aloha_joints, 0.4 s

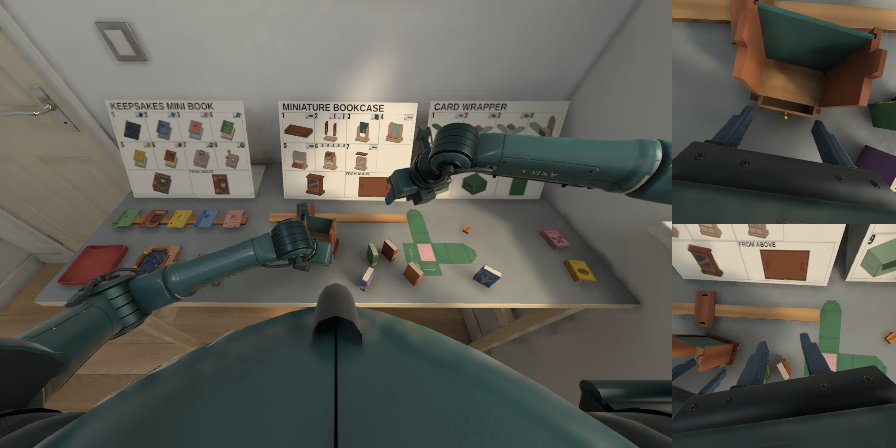R joints 91 47 -99 112 -115 66 56, 508 -155 167, 44 12 -89, 27 -96 0, 44. L joints 40 28 -69 114 -154 88 59, 424 59 36, 41 -8 -91, -22 -98 -1, 82. Torso joints 418. Base. Head 0 50. Camera 106 0 542, 65 0 -76, 0 -100 0
[0.703, 0.486, -1.197, 1.984, -2.682, 1.542, 1.023, 0.75, 1.582, 0.822, -1.720, 1.962, -2.009, 1.147, 0.979, 0.40, 0.418, 0.000, 0.000, 0.000, 0.000, 0.868]

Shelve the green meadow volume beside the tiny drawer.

[0.696, 0.490, -1.200, 1.996, -2.688, 1.546, 1.029, 0.75, 1.582, 0.822, -1.720, 1.962, -2.009, 1.147, 0.979, 0.40, 0.418, 0.000, 0.000, 0.000, 0.000, 0.868]
